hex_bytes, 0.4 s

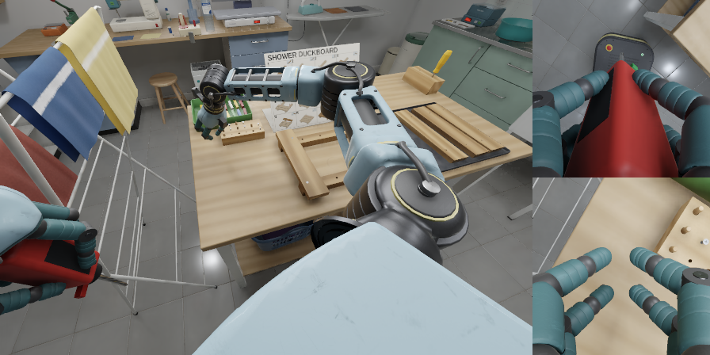R -194 434 550, -32 90 30, 67 -1 75, 14, tips 19 -15 131, 19 15 131, -19 15 131, -19 -15 131. L -250 252 63, 0 100 0, 55 0 84, 17, tips 20 16 129, 19 -17 129, -19 -17 130, -19 18 130. Base. Head -46 52. Camera 553, 0 78 62, 100 0 0

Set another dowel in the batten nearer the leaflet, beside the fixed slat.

90CA899A073E84C9DEDF6800800800800800800800800800800800800801805800800800800FC3800800800800800800800800800800800800800800800800800
